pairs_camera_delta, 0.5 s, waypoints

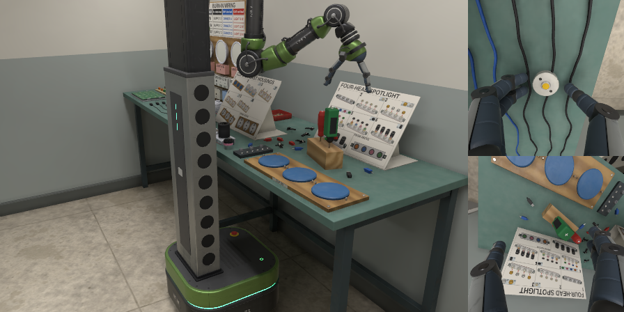R 396 -248 1403, -1 88 47, -83 -27 49, 126, tips 0 -75 146, 12 74 147, -12 74 147. L -332 -260 2373, 2 94 34, -91 16 -37, 57, tips 0 38 145, 12 -37 147, -12 -37 146. Base. Camera 1380, -2 -94 -34

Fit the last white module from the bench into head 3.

R: position x=+0 y=+0 z=+0 rotation rx=+0.0 ry=+0.0 rz=+0.1 thumb thumb_x=+0 thumb_y=+0 thumb_z=+0 index index_x=+0 index_y=+0 index_z=+0 middle middle_x=+0 middle_y=+0 middle_z=+0 | L: position x=+1 y=+5 z=+1 rotation rx=+0.1 ry=+0.0 rz=+0.1 grip=-3 thumb thumb_x=+0 thumb_y=-4 thumb_z=+0 index index_x=+0 index_y=+4 index_z=+0 middle middle_x=+0 middle_y=+4 middle_z=+0 | base forward=+0 left=+0 turn_left=+0.0
